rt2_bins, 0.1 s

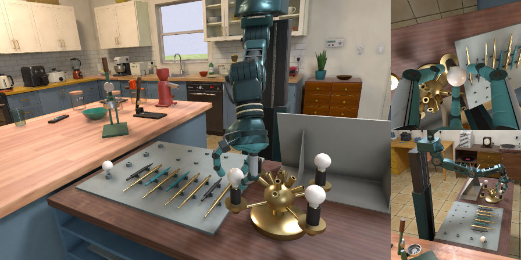R 674 134 173, -6 -26 -96, -67 -70 23, 53, tips 0 -34 153, 30 18 153, -30 17 153. Base. Camera 1202 335 481, -82 -48 -31, -49 87 -6

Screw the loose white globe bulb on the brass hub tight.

0 128 128 128 128 128 173 163 128 128 128 128 128 128 128 128 128 128 128 128
